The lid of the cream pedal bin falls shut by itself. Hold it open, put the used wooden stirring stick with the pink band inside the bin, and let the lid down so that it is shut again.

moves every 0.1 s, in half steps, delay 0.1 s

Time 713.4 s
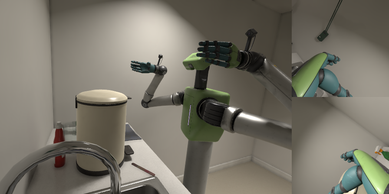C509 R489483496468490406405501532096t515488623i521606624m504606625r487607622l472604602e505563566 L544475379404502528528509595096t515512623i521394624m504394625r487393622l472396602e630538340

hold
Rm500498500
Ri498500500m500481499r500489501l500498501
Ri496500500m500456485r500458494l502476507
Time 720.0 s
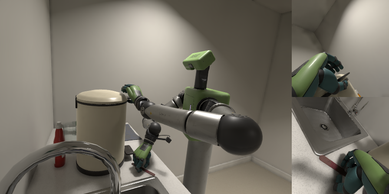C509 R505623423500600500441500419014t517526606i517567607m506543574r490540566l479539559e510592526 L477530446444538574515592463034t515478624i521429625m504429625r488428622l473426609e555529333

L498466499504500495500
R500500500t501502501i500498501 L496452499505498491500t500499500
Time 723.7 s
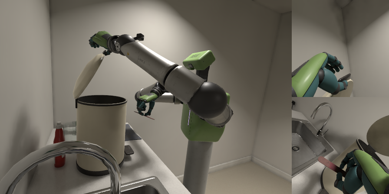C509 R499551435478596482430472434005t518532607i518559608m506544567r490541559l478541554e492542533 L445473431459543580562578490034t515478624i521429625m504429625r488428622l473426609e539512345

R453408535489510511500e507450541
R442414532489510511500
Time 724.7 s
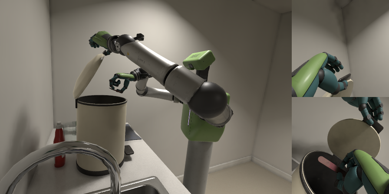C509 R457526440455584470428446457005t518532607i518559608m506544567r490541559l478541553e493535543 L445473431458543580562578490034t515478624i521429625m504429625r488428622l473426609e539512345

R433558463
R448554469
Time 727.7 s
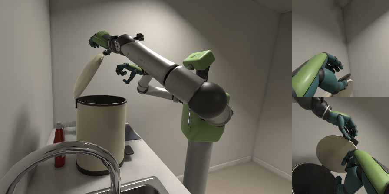C509 R467506448440571462439429464019t517523607i517571607m506544574r490540566l479539559e495530549 L445473431458543580561578490033t515477624i521429625m504429625r488428622l473426609e539512345

R560432537491500516500 L542532520493502511500t500501500
R553442533492500512500 L557544528491502516500
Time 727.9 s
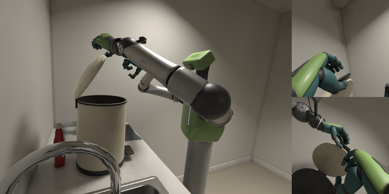C509 R474498452436565459444424466019t517523607i517571607m506544574r490540566l479539559e496527552 L449475433457543580559580489033t515477624i521429625m504429625r488428622l473426609e541512344

R545450527493500511500t499495500i499505500 L562560530491504518500
R538458521495500509500t498489505i498511505 L566566531488506520500
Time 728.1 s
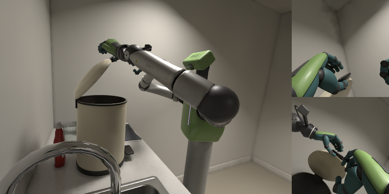C509 R479492455433561457448421469020t517523607i517571607m506544574r490540566l479539559e497524554 L455481436455542578553584485034t515478624i521429625m504429625r488428622l473426609e545513341

R525470515496500507500t498485512i498516514 L560578529488506522500
R511488507t499487515i499514515 L557580528490506522500
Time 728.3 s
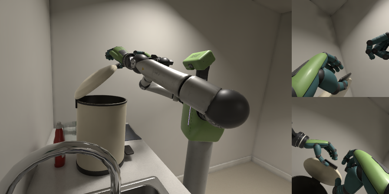C509 R483488457431558456450419470030t516516609i515578610m506544574r490540566l479539559e498521555 L462488439453542577546586481034t515478624i521429625m504429625r488428622l473426609e549515339

L553586527488506522500
L546590523488506522500
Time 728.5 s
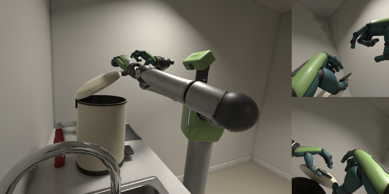C509 R483487458431557456451418471044t515507620i515589622m506544574r490540566l479539559e498521556 L468497442451541577538589476034t515478624i521429625m504429625r488428622l473426609e553516337

Ri500500501 L538590519490506520500t500499500
Rt500499501 L531588517491504518500
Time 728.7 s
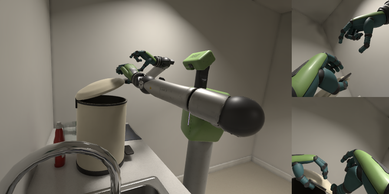C509 R483487458431557456451418471046t515506623i515589623m506544574r490540566l479539559e498521556 L472507444449541576530591472034t515478624i521429625m504429625r488428622l473426609e556518335

L523578513491504516500
L514564508492504514500
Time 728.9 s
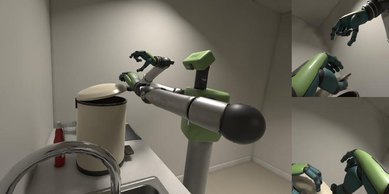C509 R483487458431557456451418471047t515505623i515589624m506544574r490540566l479539559e498521555 L475516445447539575524592468034t515478624i521429625m504429625r488428622l473426609e556522334

Rt500499500 L507552504495502511500
L505544504495500509500
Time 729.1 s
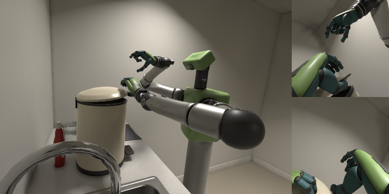C509 R483487458431557456451418471047t515505623i515589624m506544574r490540566l479539559e498521555 L476524446445538574518592466034t515478625i521429625m504429625r488428622l473426609e556526333

L504532501496500507500
L502524499
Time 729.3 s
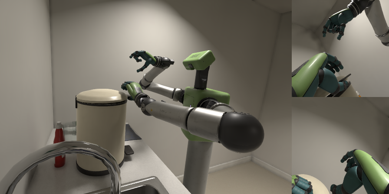C509 R483487458431557456451418471048t515504623i515589624m506544574r490540566l479539559e498521555 L477527446444538574515592464034t515478625i521429625m504429625r488428622l473426609e556527333

L508516492
L520508481
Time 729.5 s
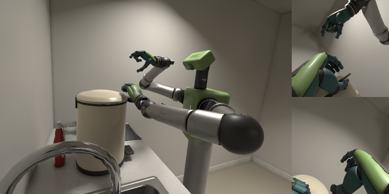C509 R483487458431557456451418471048t515504623i515589624m506544574r490540566l479539559e498521555 L477530446444538574515592464034t515478624i521429625m504429625r488428622l473426609e556528333

L532502467t500505500i500495500m500494500r500495500l500495500
L543496458t500511500i500489500m500489500r500489500l500489500
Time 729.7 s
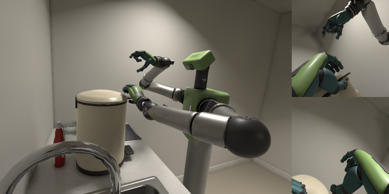C509 R483487458431557456451418471048t515504623i515589624m506544574r490540566l479539559e498521555 L480530443444538574515592464034t515477624i521429625m504429625r488428622l473426609e559529332

L550490454t500516500i500484500m500484500r500486500l500485500
L553484457t500514500i500486500m500487500r500486500
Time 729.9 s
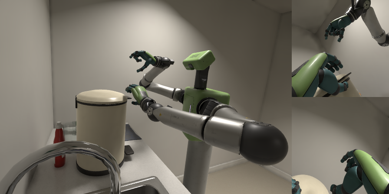C509 R483487458431557456451418471048t515504623i515589624m506544574r490540566l479539559e498521555 L486529437444538574515592464053t515487625i521419626m504419625r488419622l472415609e571533329

L549478464
L540472474i500497500l500498499
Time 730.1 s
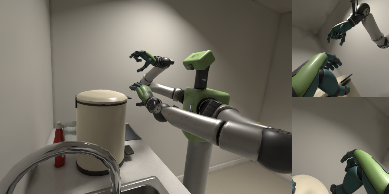C509 R483487458431557456451418471048t515504623i515589624m506544574r490540566l479539559e498521556 L492527432444538574515592464067t515494625i521411626m504412625r487411622l472410609e580536328

L527476487r500499500
hold
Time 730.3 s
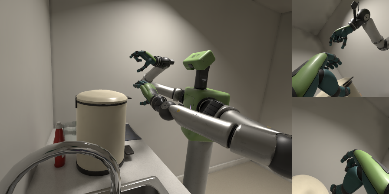C509 R483487458431557456451418471048t515504623i515589624m506544574r490540566l479539559e498521556 L494524431444538574515592464069t515495625i521411626m504411625r487410622l473411609e582537328

hold
hold
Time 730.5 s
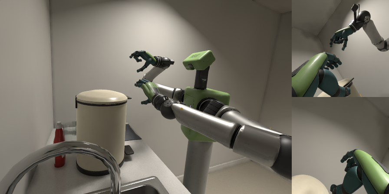C509 R483487458431557456451418471048t515504623i515589624m506544574r490540566l479539559e498521555 L495524430444538574515592464069t515496625i521411626m504411625r487410622l473412610e584538328

L500500500
hold
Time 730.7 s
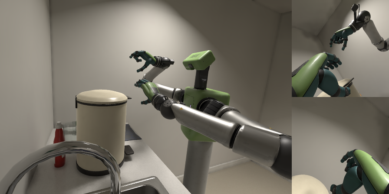C509 R483487458431557456451418471048t515504623i515589624m506544574r490540566l479539559e498521555 L495524430444538574515592464069t515496625i521411626m504411625r487410622l473412610e584538328

hold
hold
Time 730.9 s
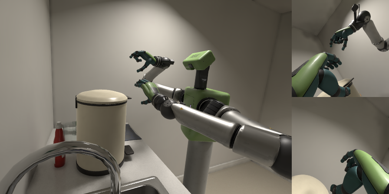C509 R483487458431557456451418471048t515504623i515589624m506544574r490540566l479539559e498521555 L495524430444538574515592464069t515496625i521411626m504411625r487410622l473412610e584538328

hold
hold
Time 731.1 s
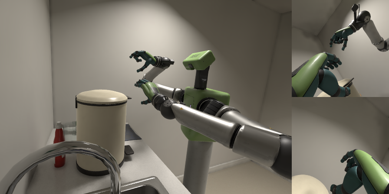C509 R483487458431557456451418471048t515504623i515589624m506544574r490540566l479539559e498521555 L495524430444538574515592464069t515496625i521411626m504411625r487410622l473412610e584538328

done
